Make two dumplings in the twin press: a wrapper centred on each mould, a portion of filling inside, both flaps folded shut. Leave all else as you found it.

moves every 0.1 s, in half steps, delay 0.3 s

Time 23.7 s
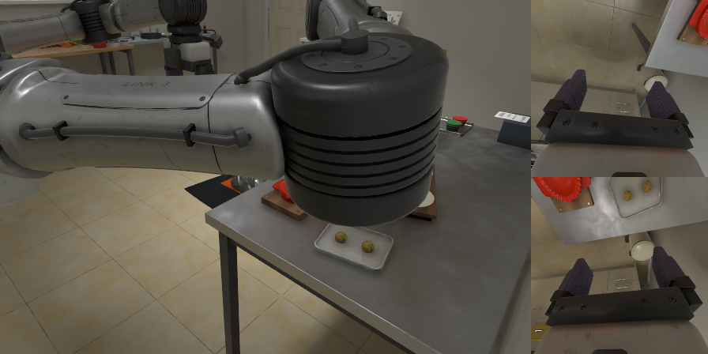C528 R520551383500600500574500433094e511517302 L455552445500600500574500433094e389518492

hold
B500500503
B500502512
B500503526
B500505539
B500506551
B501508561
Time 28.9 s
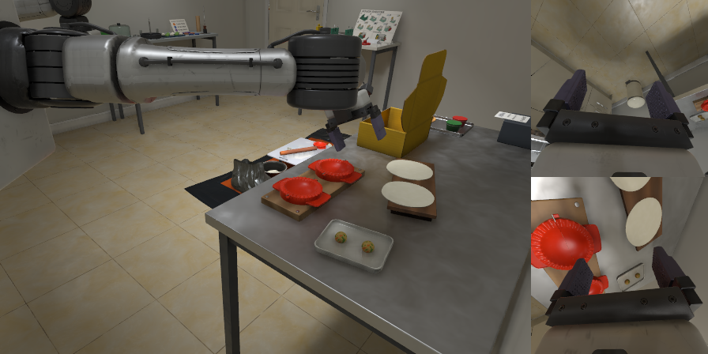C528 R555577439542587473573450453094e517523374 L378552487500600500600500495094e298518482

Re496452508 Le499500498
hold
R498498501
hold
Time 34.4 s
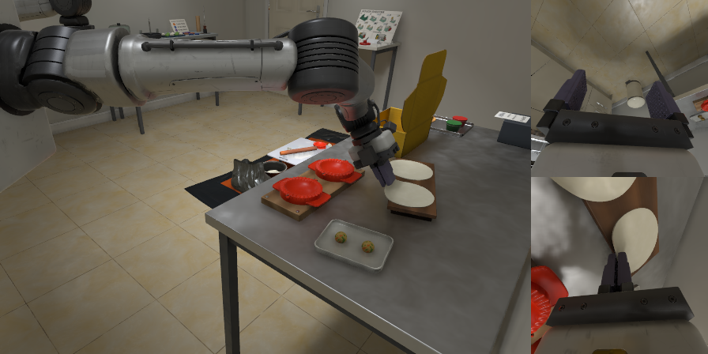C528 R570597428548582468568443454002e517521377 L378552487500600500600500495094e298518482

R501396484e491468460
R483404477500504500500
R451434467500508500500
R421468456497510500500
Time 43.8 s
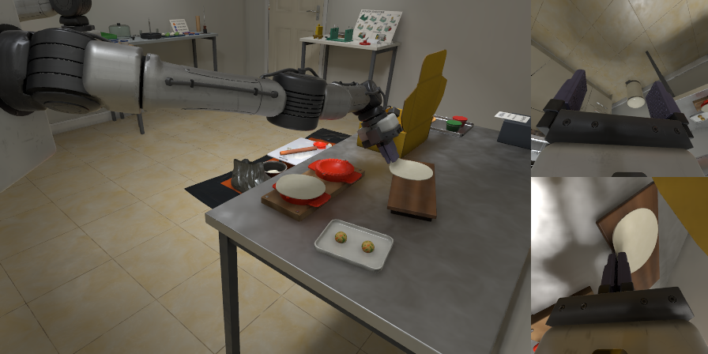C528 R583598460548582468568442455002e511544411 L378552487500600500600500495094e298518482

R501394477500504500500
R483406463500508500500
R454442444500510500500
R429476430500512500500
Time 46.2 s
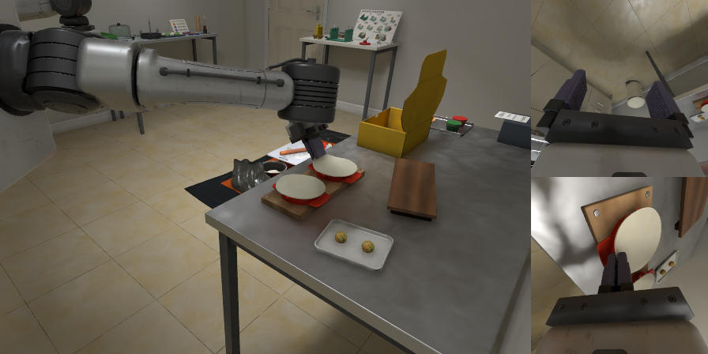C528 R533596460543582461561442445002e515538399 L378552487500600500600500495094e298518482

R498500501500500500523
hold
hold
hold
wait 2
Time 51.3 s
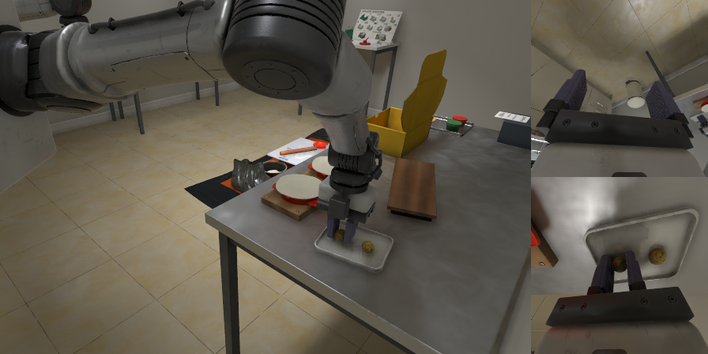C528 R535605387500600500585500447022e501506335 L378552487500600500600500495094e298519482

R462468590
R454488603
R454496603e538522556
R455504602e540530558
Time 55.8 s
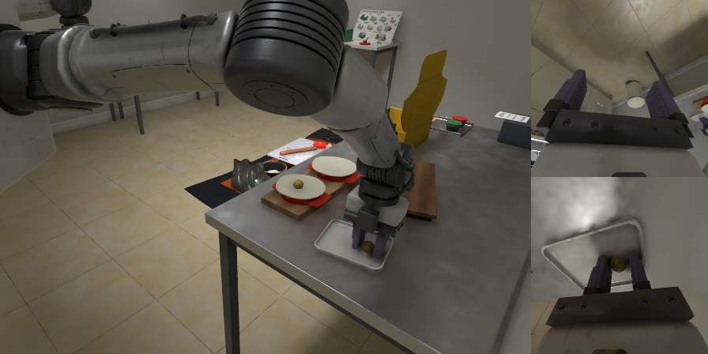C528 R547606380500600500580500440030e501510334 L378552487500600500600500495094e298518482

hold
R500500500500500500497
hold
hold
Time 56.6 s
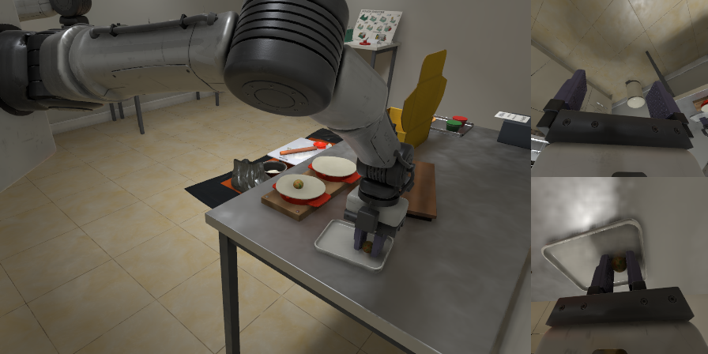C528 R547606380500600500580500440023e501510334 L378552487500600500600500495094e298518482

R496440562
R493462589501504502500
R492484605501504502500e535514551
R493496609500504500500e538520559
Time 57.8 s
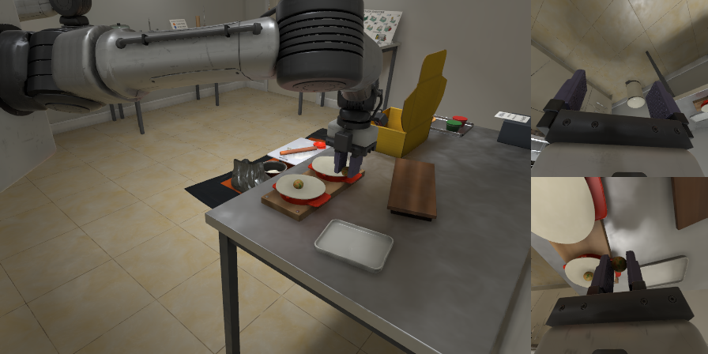C528 R543589427500600500576500435023e512512356 L378552487500600500600500495094e298518482

R494526576
R496538552
R497538527
R499528508502500499513
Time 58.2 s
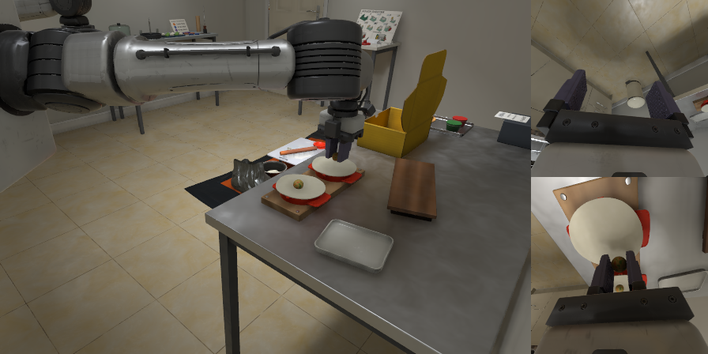C528 R542590448499600500575500433023e516520372 L378552487500600500600500495094e298518482

R500516500
hold
hold
R501500502
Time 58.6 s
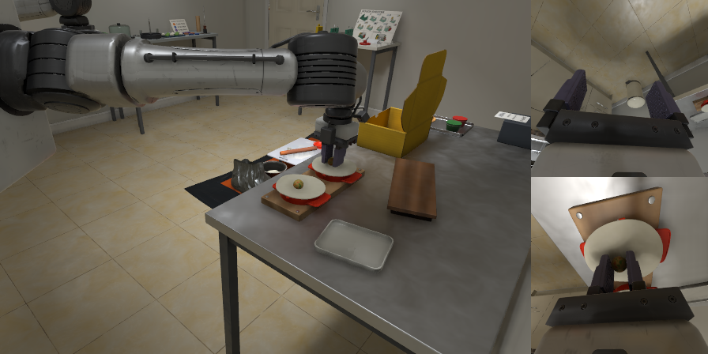C528 R541597453500600500575500433023e517525379 L378552487500600500600500495094e298518482

hold
hold
hold
R500484500
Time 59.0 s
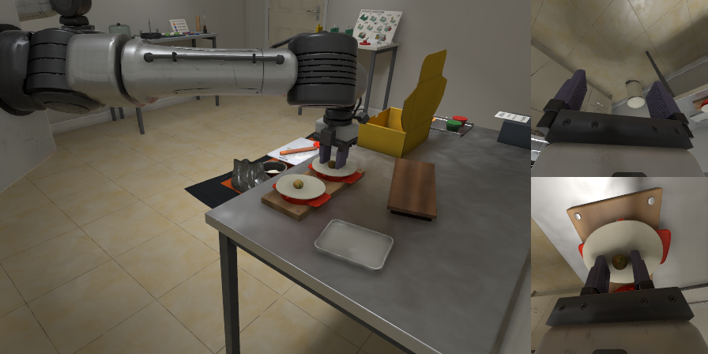C528 R541598453500600501575500433036e517525379 L378552487500600500600500495094e298518482

R500468500501500502540
R502456499505500506540
R504456495511500515540
R510460490518500521540
R517468483523500525540
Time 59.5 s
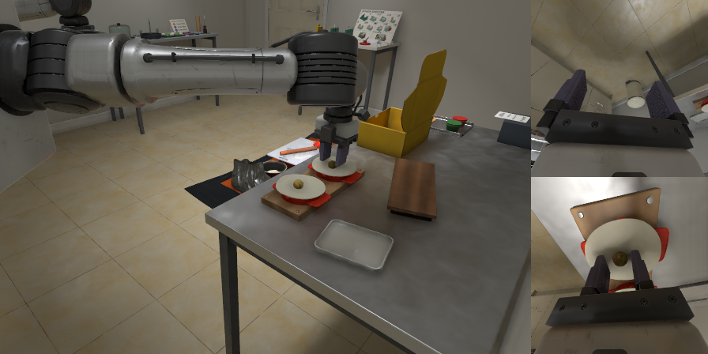C528 R541596453500600501575501433036e517524379 L378552487500600500600500495094e298518482

R522480479526500528540
R525488477526500528537
R527498476526500528500
R525506477526500528500
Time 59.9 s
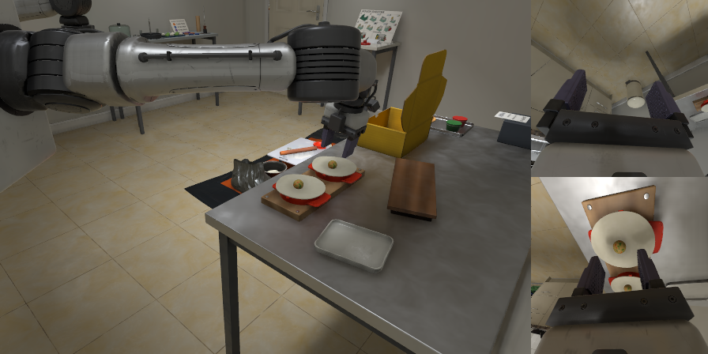C528 R543587452486598512573518435057e517521374 L378552487500600500600500495094e298518482

R520520483526500528500
R513530491524500527500
R503542498520502520500
R495546504511502512500
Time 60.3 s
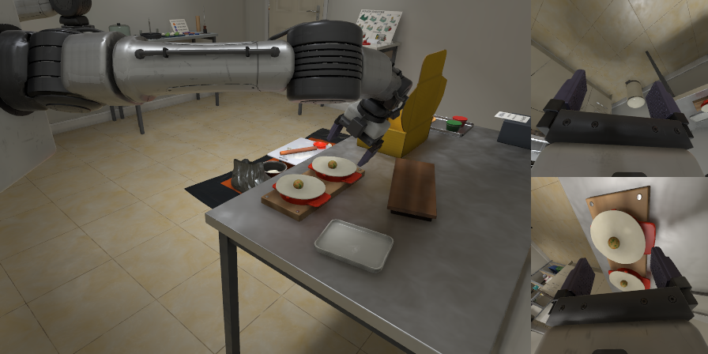C528 R548586447467590529567544440093e516521371 L378552487500600500600500495094e298518482

R488542511504500505500
R485530513
R487512512500500500500
R490492507
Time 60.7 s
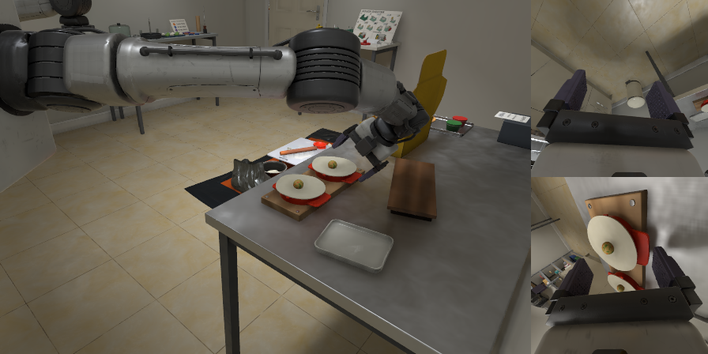C528 R549593446455579541559561447094e517524374 L378552487500600500600500495094e298518482

R495466504
R497444502
R490440510494500495500e498488477
R483444517488500487500e496488478
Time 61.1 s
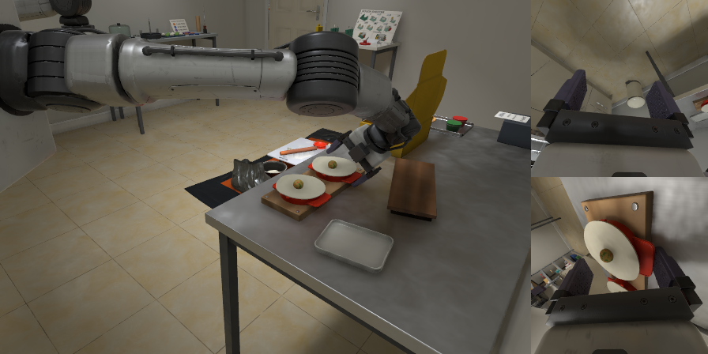C528 R547597448454579541559561447094e517525375 L378552487500600500600500495094e298518482

R473450524484500482500e498492484
R468458528484500482500e499490496
R462468536484500482500e500494503
R457480539483500480500
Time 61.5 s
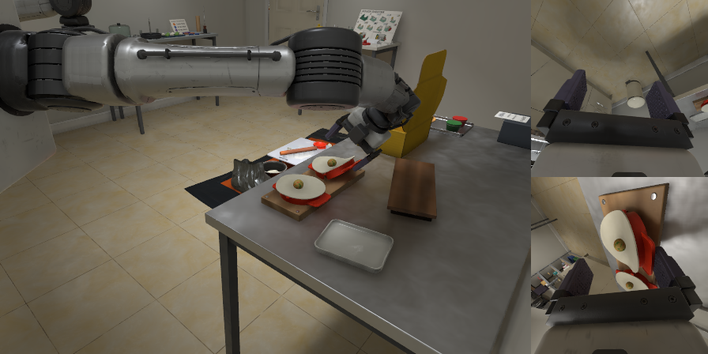C528 R545585449458583538561556445094e516523371 L378552487500600500600500495094e298518482

R451492545483500480500
R451504545483500483500
R453516544483500483500
R453528541484500482500
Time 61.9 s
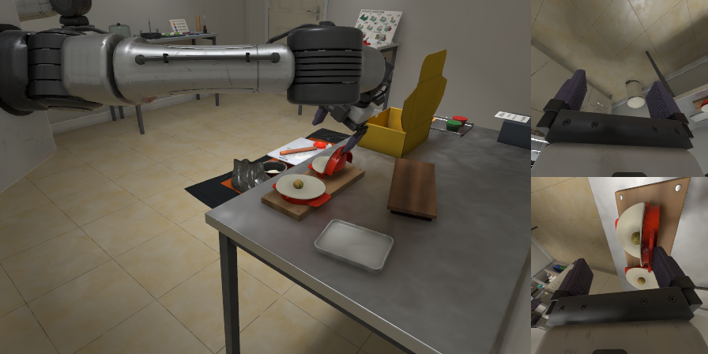C528 R538578456470591527568540439094e516521371 L378552487500600500600500495094e298518482

R460538537485500483500
R467542529487500485500
R475542523491500491500
R480540517
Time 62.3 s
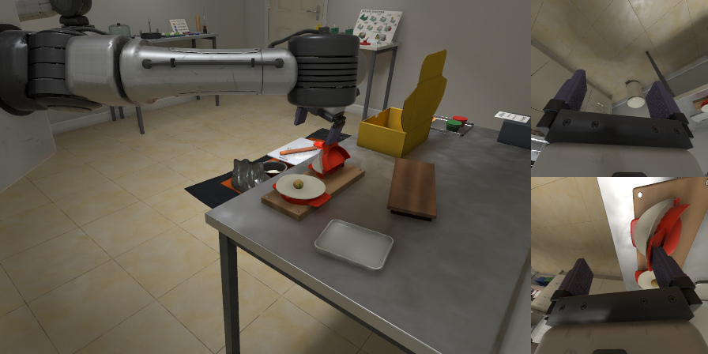C528 R528581465483597516572523435094e517524379 L378552487500600500600500495094e298518482

R489534508
R497528502
R502522499
R502522499
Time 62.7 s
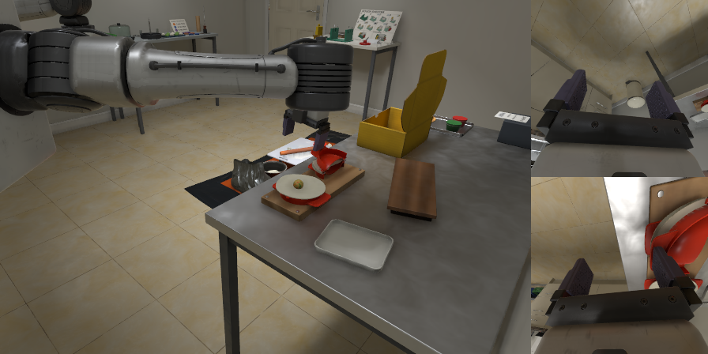C528 R522590470489599509573514434094e517528386 L378552487500600500600500495094e298518482

hold
R502518499501498502500
hold
hold
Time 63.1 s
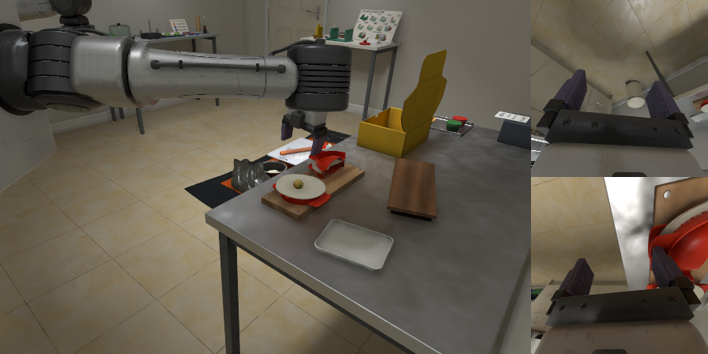C528 R522593471490599509573513433092e517529387 L378552488500600500600500495094e298518482

R502486493506498505500
R503458483509498509500
R506444454513498515500
R507452428518500521500
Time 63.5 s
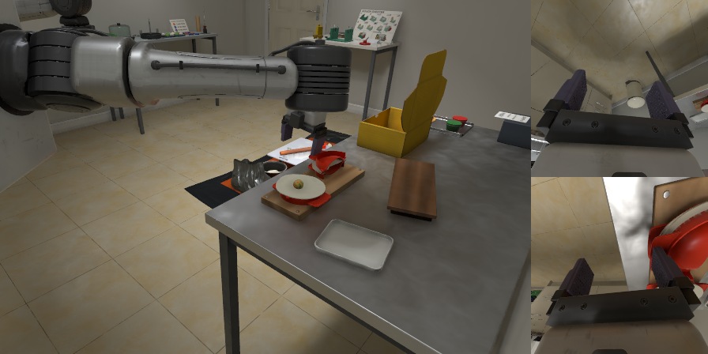C528 R522593471491599508573512433092e517529388 L378552488500600500600500495094e298518482

R509474407522500523500
R507492398522500523500e482458397
R508502395519500523500e476470399
R509504397519500523500
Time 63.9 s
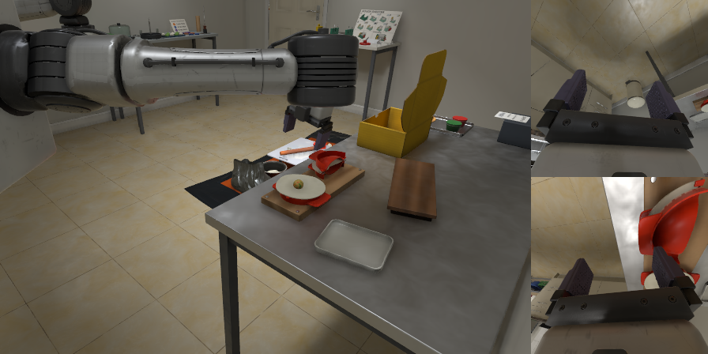C528 R523584463483597516572523435094e517523376 L378552488500600500600500495094e298518482

R510504399519500523500
R510504399521500522500
R508518402520500520500
R504534413515498517500
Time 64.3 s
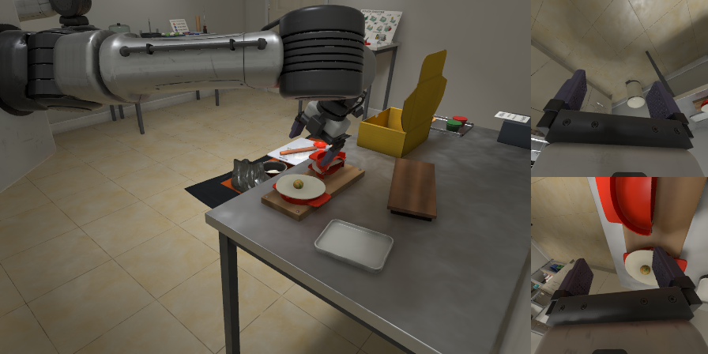C528 R524583442468590529567544440094e512515356 L378552487500600500600500495094e298518482

R497552445507498510500
R491558481
R486550505
R487532512
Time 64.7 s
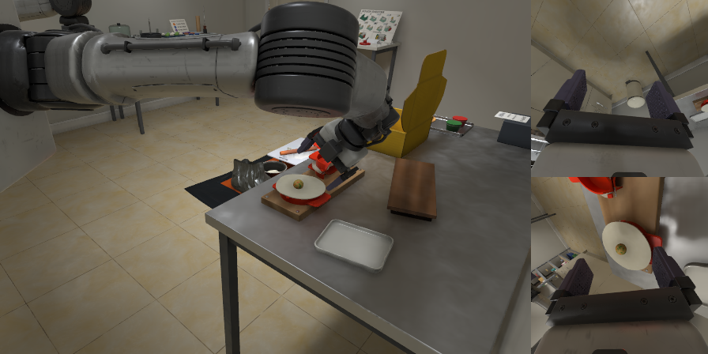C528 R526587422455580541559560447094e506516341 L378552487500600500600500495094e298518482

R488512511
R491492509
R496466505
R495444504
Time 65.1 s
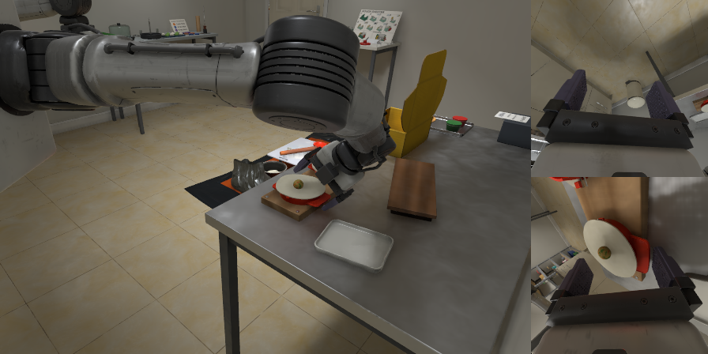C528 R524597420454579541559562448094e507519342 L378552488500600500600500495094e298518482

R488440511495500494500
R483444517488500487500
R475452523484500482500
R470458530484500482500
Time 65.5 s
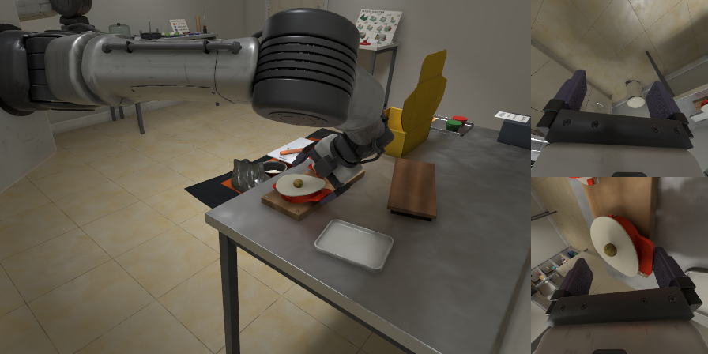C528 R523593421455579541559561447094e506516340 L378552487500600500600500495094e298518482

R462468536484500482500
R457478539483500483500e508476529
R452492543481500481500e515486541
R451504545483500480500
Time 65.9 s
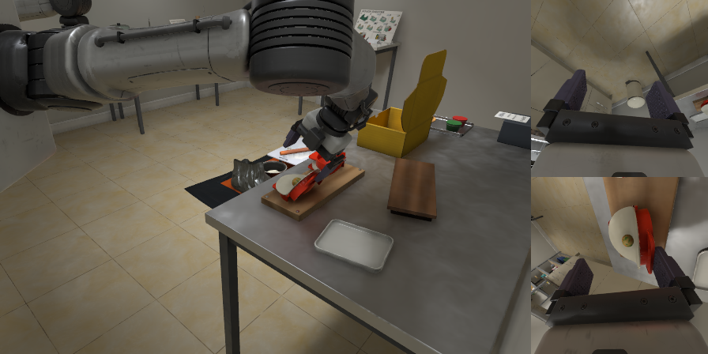C528 R519582425463586534564550442094e505508341 L378552487500600500600500495094e298518482

R451518545484500482500
R453528541485500483500
R460538537484500485500
R467542529487500485500
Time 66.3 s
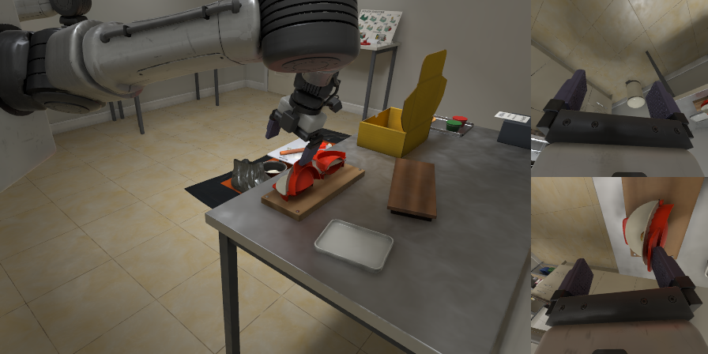C528 R509579434477595521571532437094e508504349 L378552487500600500600500495094e298518482

R475542523491500491500
R480540517
R490534510
R497528502
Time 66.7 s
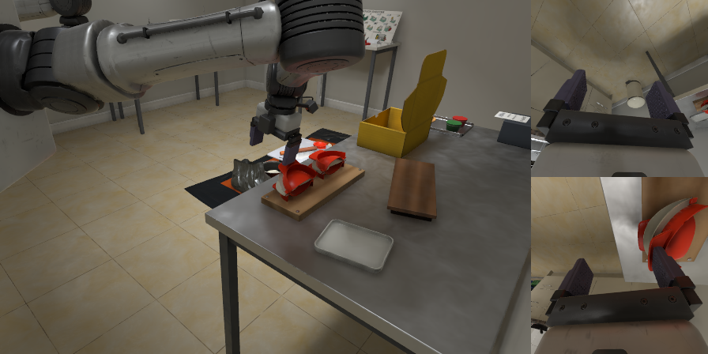C528 R500586441488599511573516434094e513508362 L378552487500600500600500495094e298518482

R502520499
R502520499500500500500
R502518499
hold
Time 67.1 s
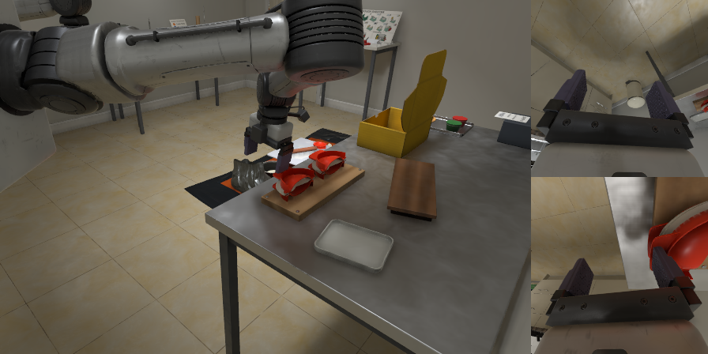C528 R498592444489599509574514434093e514511367 L378552487500600500600500495094e298518482

hold
R503486498
R505454494
R515420487
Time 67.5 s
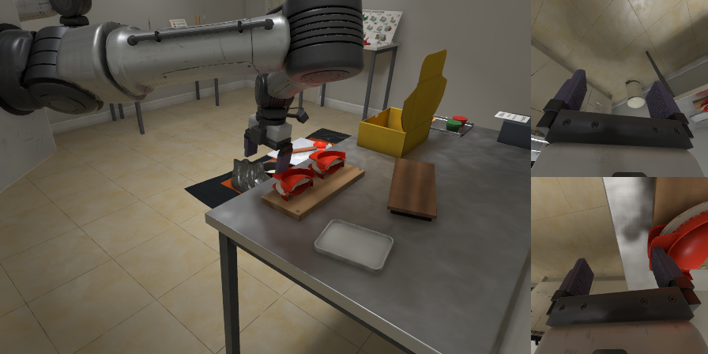C528 R498593444491599508574512433092e515512368 L378552488500600500600500495094e298518482

R522404479e481468447
R530402473
R532410469
R530426470
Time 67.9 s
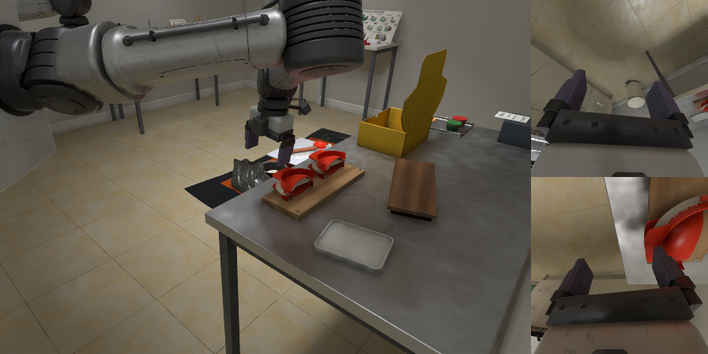C528 R499585443490599509574513434094e513508363 L378552487500600500600500495094e298518482

R526444478
R516470488
R505490496
hold
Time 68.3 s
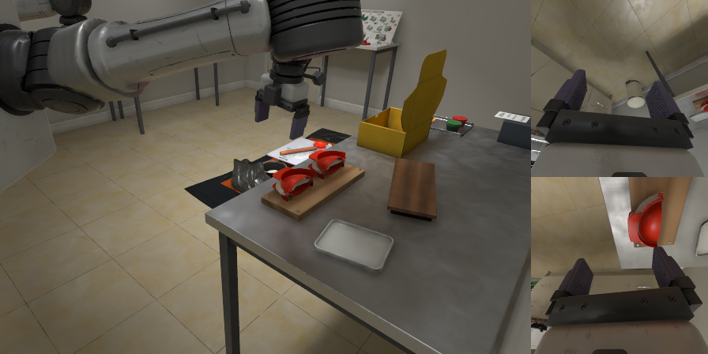C528 R505566437490599509574514434094e509502353 L378552487500600500600500495094e298518482

hold
R500500500
hold
hold
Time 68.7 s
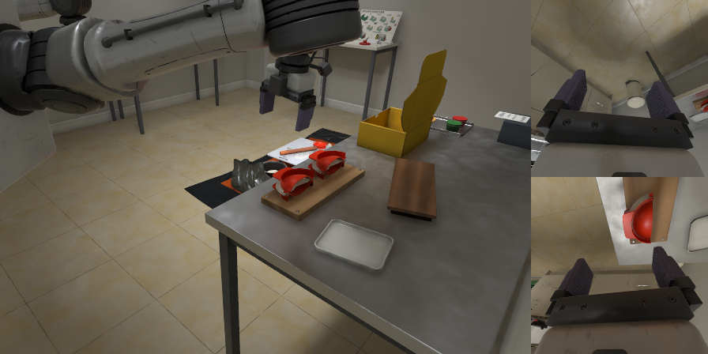C528 R507562435490599509574514434094e508501351 L378552487500600500600500495094e298518482

hold
hold
hold
hold
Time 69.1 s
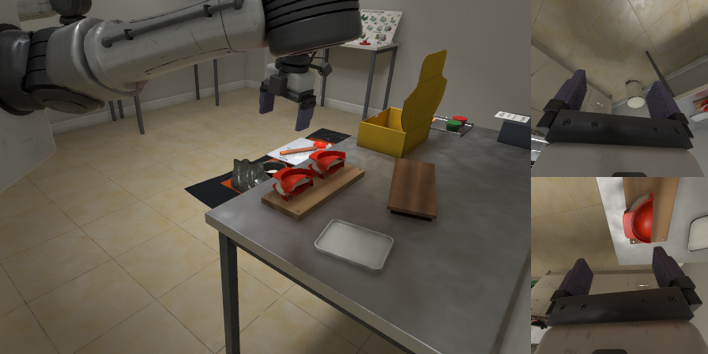C528 R507562435490599509574514434094e508501351 L378552487500600500600500495094e298518482

hold
hold
hold
hold
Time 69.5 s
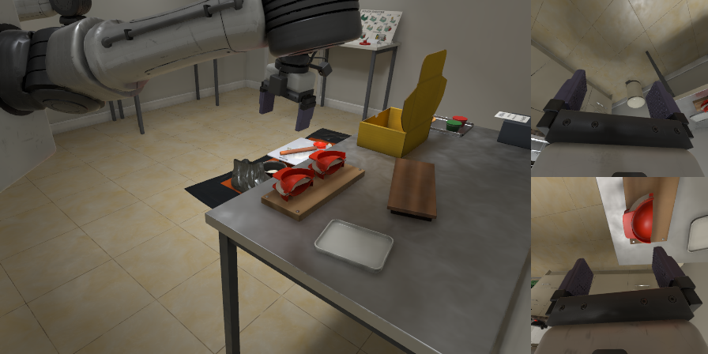C528 R507562435490599509574514434094e508501351 L378552487500600500600500495094e298518482

done
